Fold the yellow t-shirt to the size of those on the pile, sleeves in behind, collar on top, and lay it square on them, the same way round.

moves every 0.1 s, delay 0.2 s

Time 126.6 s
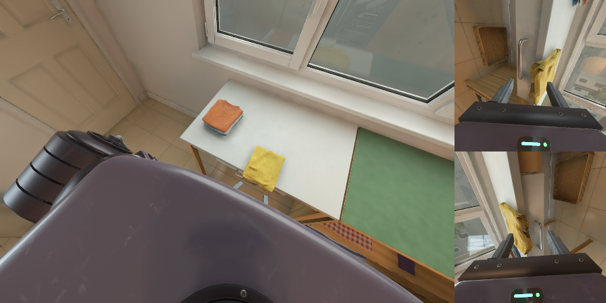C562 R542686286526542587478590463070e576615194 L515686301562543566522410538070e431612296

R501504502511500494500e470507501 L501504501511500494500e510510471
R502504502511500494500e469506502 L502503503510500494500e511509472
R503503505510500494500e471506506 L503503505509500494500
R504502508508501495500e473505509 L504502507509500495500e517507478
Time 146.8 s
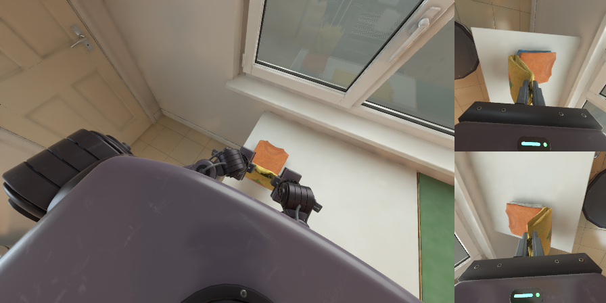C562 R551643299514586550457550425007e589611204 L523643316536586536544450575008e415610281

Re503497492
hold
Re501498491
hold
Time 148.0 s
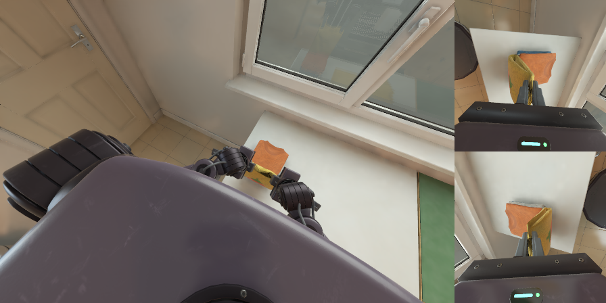C562 R551645300515586549457550425007e591609199 L523644317536586536544450575008e416611278

R504502509 L503503509
R506501510500501500500 L505502510501501501500
R507501511500501499500 L508501512
R508501513500501499500 L509500514
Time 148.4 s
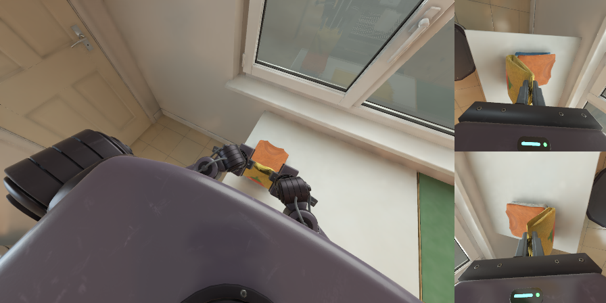C562 R552646304515586548455550426007e587611202 L524647321536586536544450575008e420613271

R509501514 L509500513
R508502512499501500500 L508501513
R508502511 L508502512500500501500
R507504511499501500500 L507503511
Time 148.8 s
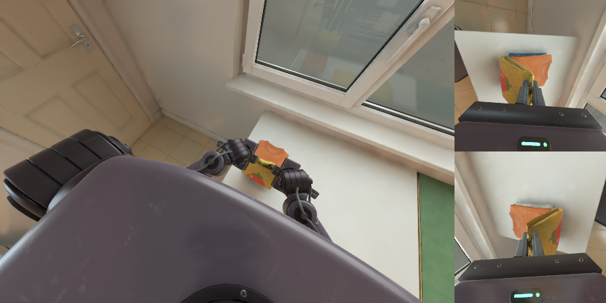C562 R555647310517586548455550426007e581615203 L527647327536586536545450574008e427616269

R507506510498501500500 L507505511499500501500
R507507510 L507508511499500501500
R506510510499500501500 L507509510499500502500
R506511510498500501500 L506510510499500502500
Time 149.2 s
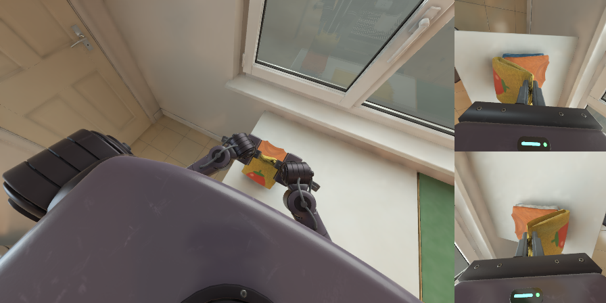C562 R558649315517587546454548426007e575617206 L530649332535587536546451574008e435619269

R506510509 L506511510499499501500
R506510509498500500500 L506511510499499501500
R507511510498501501500 L506510509498500501500
R506510510498501501500 L507510509498500501500
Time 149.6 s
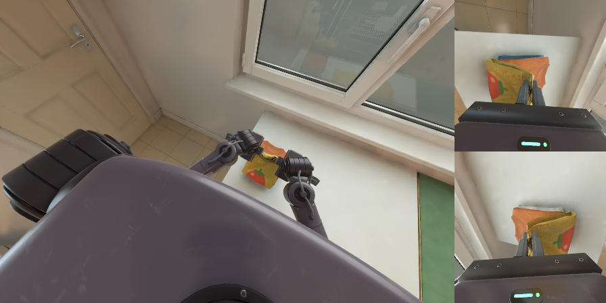C562 R562654320516588544453546424007e568619208 L534654337532588534547454575008e441620271

R506509509498500501500 L506510509498500502500
R506509509497500501500 L506510510498500503500
R506510509497500502500 L506510509497500502500
R506510509497500502500 L506510509497500502500
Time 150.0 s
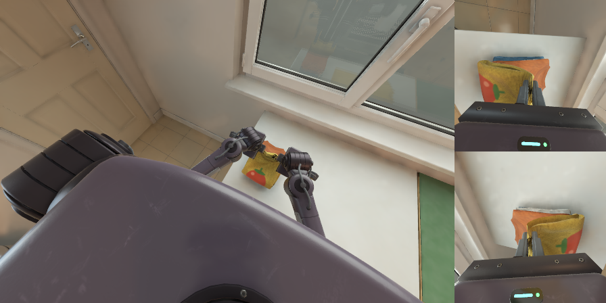C562 R565659325515590540452542423007e563620213 L537659342530590531548458577008e447621272

R506510509497500502500 L506510509497500502500
R506509509496501501500 L505509509497499503500
R506509509496501501500 L506509509497499503500
R506509509497500502500 L506510509497500503500
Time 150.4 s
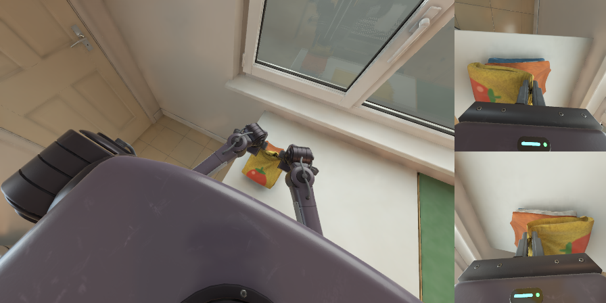C562 R567663329513592536451538421007e559621219 L540663346527592527549462578008e455621275

R506510508496500502500 L506510509497500503500
R506509508495500502500 L505509509496500503500
R506508508495500503500 L505508509495500503500
R505508507495500504500 L505507507494500503500
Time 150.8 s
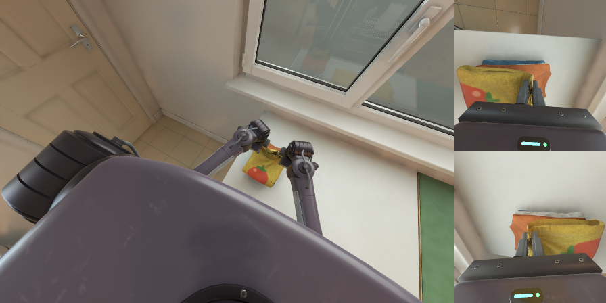C562 R570669333510595530450531419007e557620227 L543669351522595522550469581008e461620280

R504506506495500504500 L504507506494500504500
R503505505495500503500 L503506505495500503500
R503504504496500502500 L503504504497500502500
R502503503497500502500 L502503503497500502500
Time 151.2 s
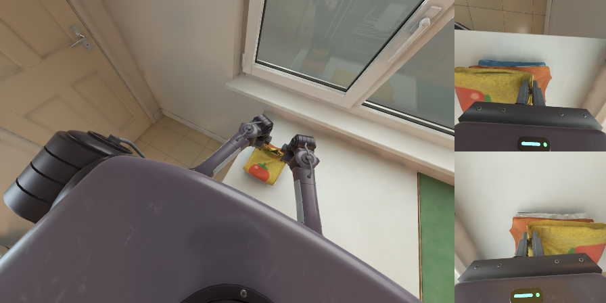C562 R573673337505597522448521417007e555618235 L545673354517598514552479583008e470618284

R502502502497500501500 L501502502498500502500
R501501501498500501500 L501501501498500501500
hold
hold
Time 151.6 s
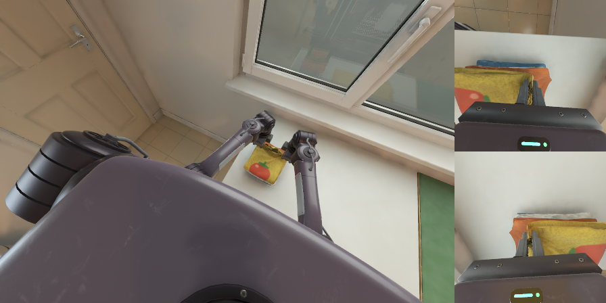C562 R574675339502599516448515416007e555616241 L546675356514599509552485584008e474616287

hold
hold
hold
R501500499
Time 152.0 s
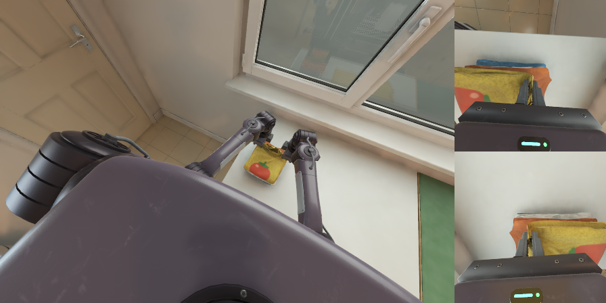C562 R574675339501599516448514416007e555615241 L546675356514599508552486584008e474615288

hold
hold
R500499499
hold
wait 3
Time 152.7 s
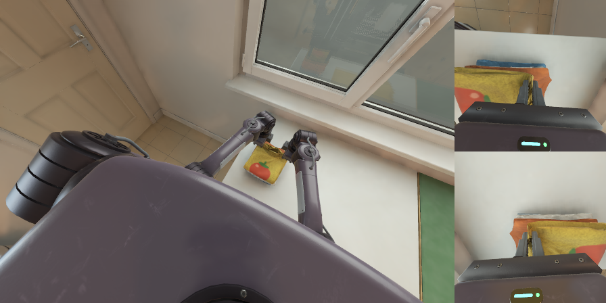C562 R574675339501599516448514416007e555615241 L546675356514599508552486584008e475615288

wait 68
R500500500499500500500 L500500500499500501500
R501500500498500501500 L500500500498500502500
R502500501497500502500 L501500501498500502500
R502500502497500502500 L502500502497500502500
R502500502496500502500 L502500502496500503500
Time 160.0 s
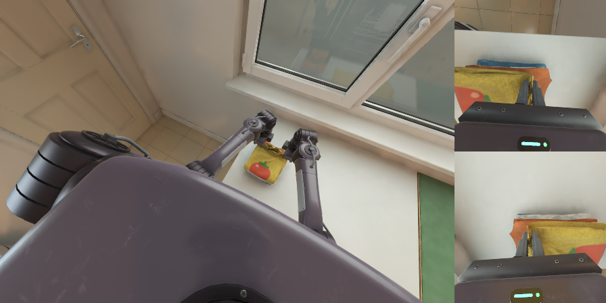C562 R575675339501599514447512416007e556615243 L547675357512599506553488584008e476615289

R502500501496500502500 L502500502496500503500
R502500501497500502500 L501500501497500502500
R501500501496500502500 L501500501497500502500
R501499501497500502500 L501499501497500502500
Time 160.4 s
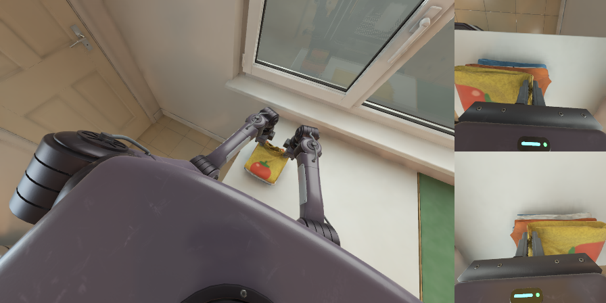C562 R576675340497600508447505415007e556612247 L548676358508600500553495585008e480612292

R501499501498500501500 L501499500498500502500
hold
hold
L499499499
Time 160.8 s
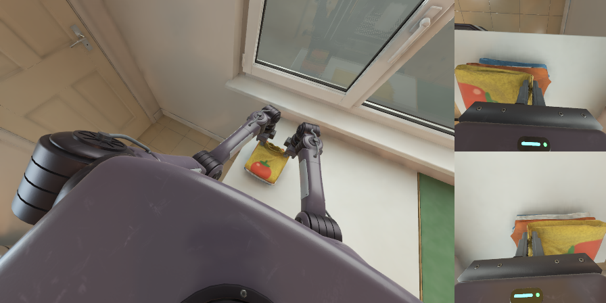C562 R576676341495600504447500415007e557610251 L548676359505600497553500585008e482609295

hold
hold
hold
hold
hold
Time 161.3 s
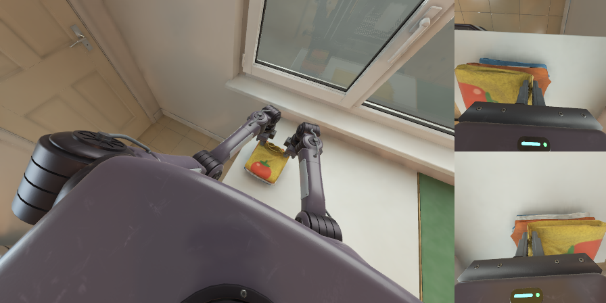C562 R576676341495600504447500415007e557610251 L548676359505600497553500585008e483609295

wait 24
R500499499500500501540 L499500500500500500540
R501500500500500501540 L500500501499500499540
R502500501500500501540 L501499502500500499540
R502499503500500500540 L502498502500500500540
R502499504500500500540 L503499504500500500538
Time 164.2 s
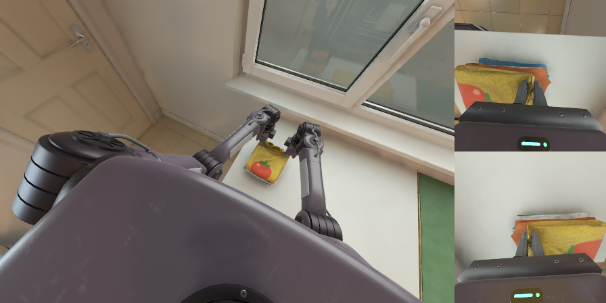C562 R577676341494600504447500415007e557609252 L548676359506600496553500585013e483609296

R504499506500500500540 L504499506
R505499507500500500528 L504499507
R505499507 L505498507
R504498507 L505499507
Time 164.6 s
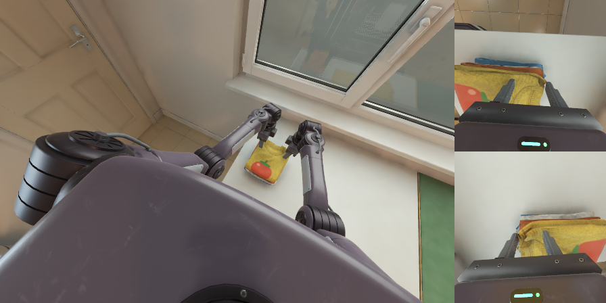C562 R578676344493600503447499415059e558607255 L550676362506600496553500585065e484607298

R503498506 L504499505
R502499502 L501498502
hold
hold
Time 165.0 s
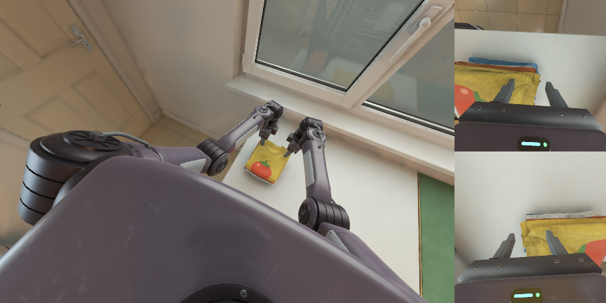C562 R580676347493600503447499415065e560604259 L552676365506600496553500585065e487603302

L499499499
hold
hold
R500494499501500499540 L499494499501500500540
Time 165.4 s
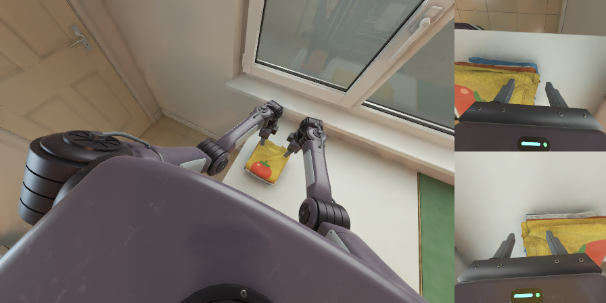C562 R580676347493600503447499415065e560604259 L552676365506600496553500585065e487603302

R499488498502500498540 L499488498502500499540
R498481496503501498540 L498482496503500498540
R498476494505501497540 L496477495504500498540
R498474491505500496540 L494474493505500497540
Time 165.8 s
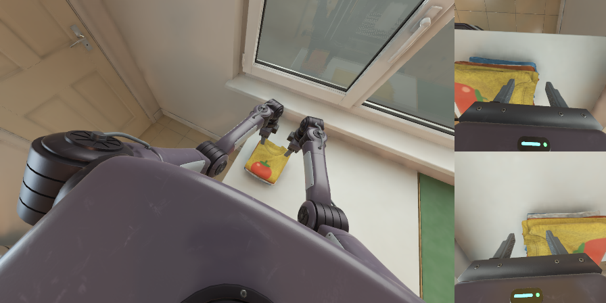C562 R580673347495600505447502415065e560605257 L552673365507600498553498585065e486604301

R497474488505500496527 L491473491506500497536
R497474484505500497500 L487474489506500497500
R497475479505500497500 L483475487505500497500
R497477474505500497500 L479477485504500497500
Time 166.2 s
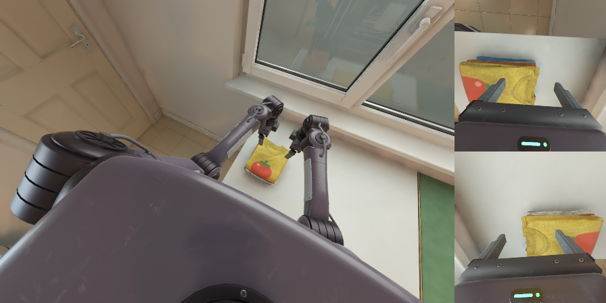C562 R579661343501599513447512416105e558611249 L549661362512599506553488584110e481611294

R497479470505500497500 L476479483504500497500
R497482469504500497500 L475482483505500497500
R498484469504500497500 L474484483505500497500
R498486470504500498500 L475486483504500498500
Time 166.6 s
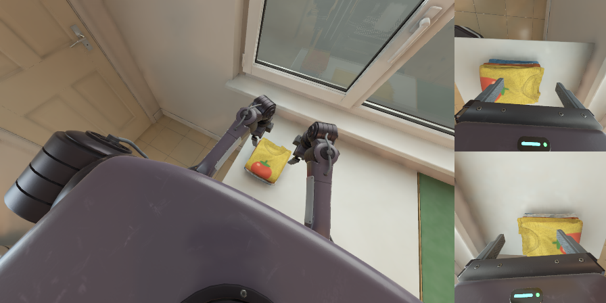C562 R578651332505598521448521417110e557617235 L540651356517598514552480583110e473617284

R498488470503500498500 L475488483503500498500
R499489470502500498500 L474489484502500498500e483504478
R498489469502500498500 L473490483502500499500e482502477
R499491468503500498500 L473491483503500499500
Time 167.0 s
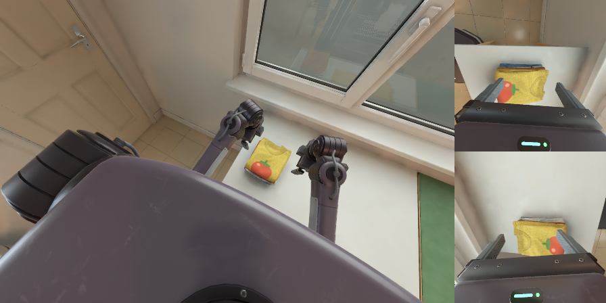C562 R578645319509596527448527419110e556621221 L529645349521596520551472582110e464620273

R499492468503500498500 L473492484503500498500
R499494470502500499500 L475494485502500499500
R500496475502500499500 L478496487502500499500
R500498482 L483498491
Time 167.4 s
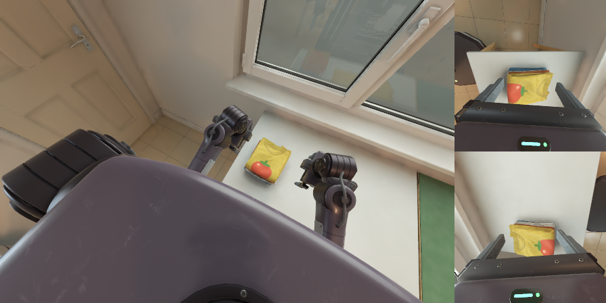C562 R577642305512594531449532420110e554621207 L517642342523594523550468580110e456621261

R499499487 L489498494501500500500
R500499493500500499500 L495499497
hold
L499500499
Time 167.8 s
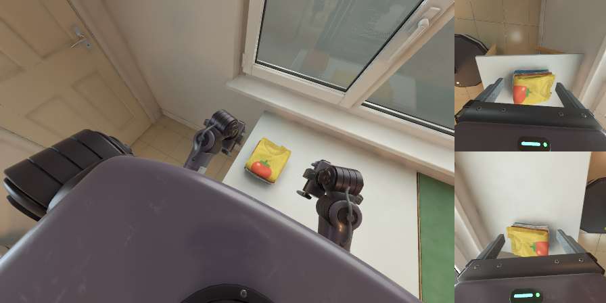C562 R577641298512594532449534421110e551620198 L511641339524594525550466580110e453620253

R499500499
hold
hold
hold
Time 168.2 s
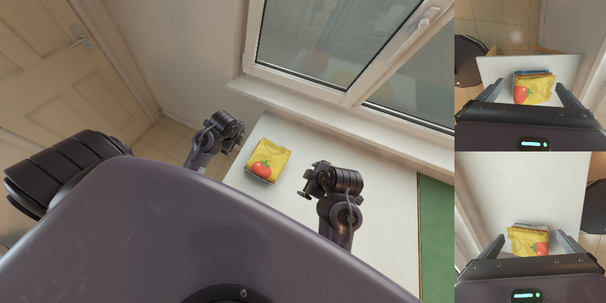C562 R577641298513594532450534421110e551620197 L510641338523594525550466580110e452620252

R499500499
hold
hold
hold
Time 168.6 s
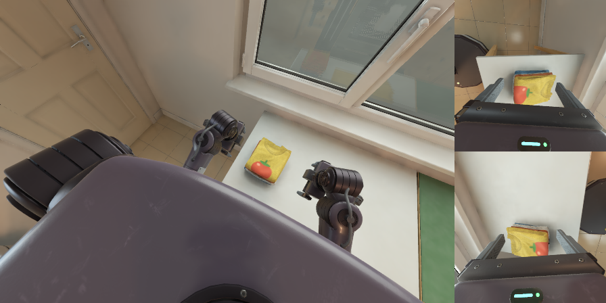C562 R577641298513594532450534421110e551620197 L510641338523594525550466580110e452620252

hold
hold
hold
hold
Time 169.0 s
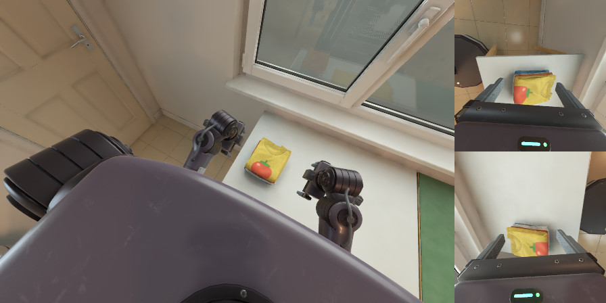C562 R577641298513594532450534421110e551620197 L510641338523594525550466580110e452620252

done
